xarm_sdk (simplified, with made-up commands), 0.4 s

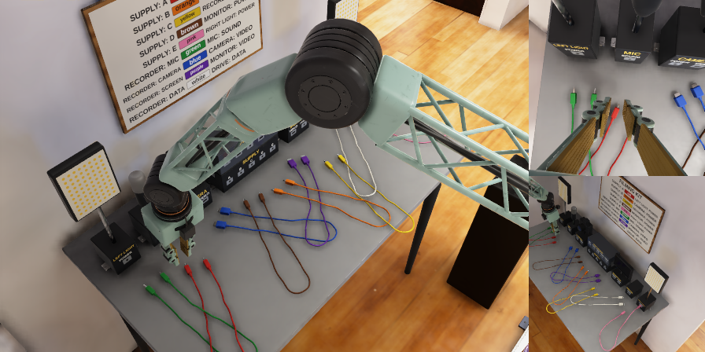R 919 384 71, 17 -1 -99, -4 -100 1, 28. Base. Camera 211 726 1168, 49 -46 -74, -72 -69 -4
arm.set_servo_cartesian([919.3, 384.2, 70.6, 179.7, -9.8, -2.2])
arm.set_gripper_position(134)
base.move(0.0, 0.0, 0.0)

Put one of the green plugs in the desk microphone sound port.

arm.set_servo_cartesian([914.7, 441.6, 70.0, 180.2, -9.8, -2.3])
